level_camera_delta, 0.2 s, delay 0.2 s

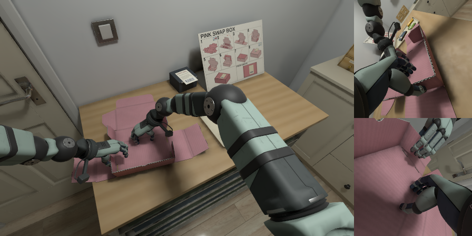R -139 621 419, -2 100 5, -97 -1 -23, 45, tips 13 10 104, 18 68 105, 4 68 105, -11 69 102. L -216 577 307, 6 100 5, -79 8 -61, 47, tips 12 -9 105, 18 -68 106, 3 -68 105, -10 -68 102. Base. Head -14 49. Camera 636, 0 75 66, 100 0 0

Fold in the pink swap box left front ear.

R501512499499500500485t498507500i500503501m500500500r500500500 L548516494500530499496t501496500i500500500m500500500r500500500 B500500500 E500500
